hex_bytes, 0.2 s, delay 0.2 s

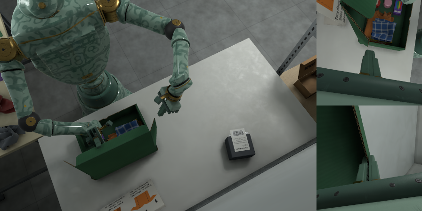R -305 1109 256, 38 -70 -61, -30 -72 63, 3. L -40 1100 403, -40 87 -30, -42 12 90, 0. Base. Camera 2210, -4 93 37, 100 5 0

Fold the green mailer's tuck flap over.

8037E98047CE804804F6A800800800800800800FFF800800800
